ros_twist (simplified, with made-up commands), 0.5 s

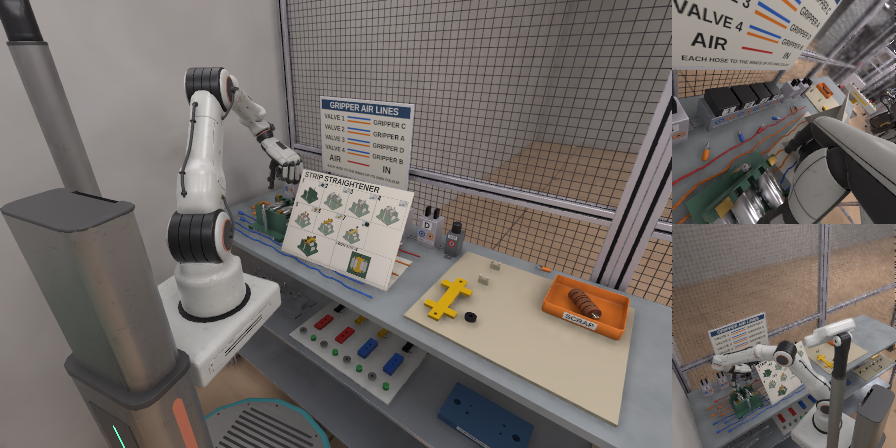R 628 150 168, -7 7 -100, 8 -99 -8, 80, tips 22 -3 177, 22 135 180, 9 62 105, -14 57 94, -30 55 85. Base. Camera -408 -561 640, 80 39 -45, 43 -90 -2

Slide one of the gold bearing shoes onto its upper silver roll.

twist: {linear: {x: 0.024, y: -0.008, z: -0.001}, angular: {x: -0.07, y: 0.09, z: 0.72}}
gripper: {position: 0.052}
thumb: {thumb_x: -0.001, thumb_y: 0.032, thumb_z: 0.000}
index: {index_x: -0.001, index_y: -0.033, index_z: 0.001}
middle: {middle_x: 0.000, middle_y: 0.000, middle_z: 0.000}
ring: {ring_x: 0.000, ring_y: 0.000, ring_z: 0.000}
little: {little_x: 0.000, little_y: 0.000, little_z: 0.000}
cmd_vel: {linear: {x: 0.000, y: 0.000}, angular: {z: 0.000}}
